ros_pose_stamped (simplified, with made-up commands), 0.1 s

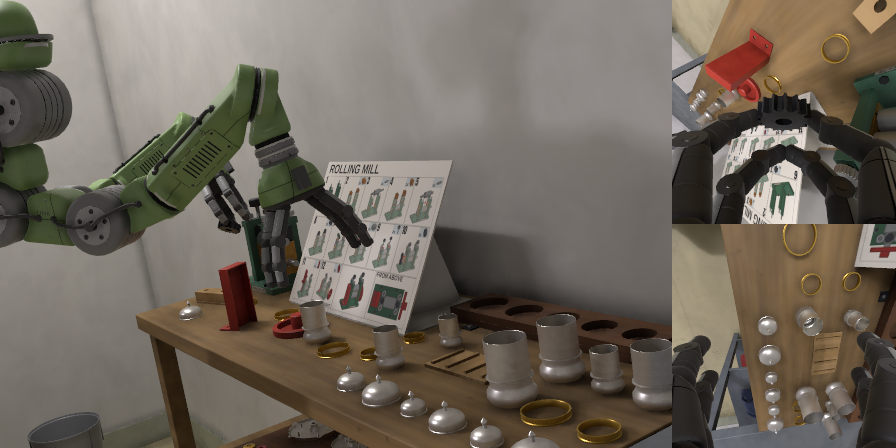R 380 -500 183, 15 -15 -98, 99 1 15, 126, tips 18 -74 147, 18 74 147, -18 74 147, -18 -74 147. L 507 79 183, 3 -66 -75, 61 61 -51, 37, tips 19 26 146, 18 -27 146, -18 -3 146, -18 7 146. Base. Camera -187 -1583 430, 48 86 -16, 85 -50 -17
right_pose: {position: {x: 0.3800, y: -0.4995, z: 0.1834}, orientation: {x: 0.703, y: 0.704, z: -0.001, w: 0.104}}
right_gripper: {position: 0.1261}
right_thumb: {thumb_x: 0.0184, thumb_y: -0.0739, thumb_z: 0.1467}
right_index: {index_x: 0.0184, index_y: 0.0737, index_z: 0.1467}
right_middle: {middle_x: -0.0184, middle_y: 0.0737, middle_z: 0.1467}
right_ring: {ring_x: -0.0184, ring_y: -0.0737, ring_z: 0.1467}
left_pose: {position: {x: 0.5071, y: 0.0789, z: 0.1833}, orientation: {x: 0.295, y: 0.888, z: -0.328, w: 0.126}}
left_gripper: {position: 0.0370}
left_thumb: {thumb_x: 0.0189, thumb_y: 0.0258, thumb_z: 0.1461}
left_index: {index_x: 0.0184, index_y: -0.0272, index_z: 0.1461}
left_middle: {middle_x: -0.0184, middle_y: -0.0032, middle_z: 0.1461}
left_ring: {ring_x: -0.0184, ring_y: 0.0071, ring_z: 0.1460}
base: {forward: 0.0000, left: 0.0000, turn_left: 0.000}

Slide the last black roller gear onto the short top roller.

right_pose: {position: {x: 0.3801, y: -0.4996, z: 0.1834}, orientation: {x: 0.703, y: 0.704, z: -0.001, w: 0.104}}
right_index: {index_x: 0.0184, index_y: 0.0736, index_z: 0.1467}
right_middle: {middle_x: -0.0184, middle_y: 0.0736, middle_z: 0.1467}
right_ring: {ring_x: -0.0184, ring_y: -0.0736, ring_z: 0.1467}
left_pose: {position: {x: 0.5117, y: 0.1275, z: 0.1739}, orientation: {x: 0.159, y: 0.917, z: -0.353, w: 0.101}}
left_gripper: {position: 0.0222}
left_thumb: {thumb_x: 0.0188, thumb_y: 0.0117, thumb_z: 0.1413}
left_index: {index_x: 0.0184, index_y: -0.0065, index_z: 0.1393}
left_middle: {middle_x: -0.0184, middle_y: 0.0176, middle_z: 0.1343}
left_ring: {ring_x: -0.0184, ring_y: -0.0137, ring_z: 0.1352}
base: {forward: 0.0000, left: 0.0001, turn_left: 0.000}
